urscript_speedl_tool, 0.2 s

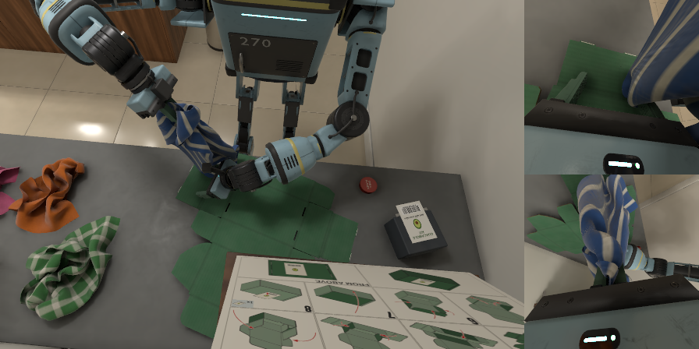R -172 595 434, 54 82 -19, 35 -1 94, 5. L -152 877 404, -64 73 24, 35 0 94, 84. Base. Camera 896, 3 90 44, 100 -3 0

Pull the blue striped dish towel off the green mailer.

speedl(in_tool([-0.030, 0.001, -0.059, 0.00, 0.00, 0.00]), a=5) # right
rq_move(255) # right
speedl(in_tool([0.000, 0.000, 0.000, 0.00, 0.00, 0.00]), a=5) # left
rq_move(61) # left
set_base([0.000, 0.000, 0.00])
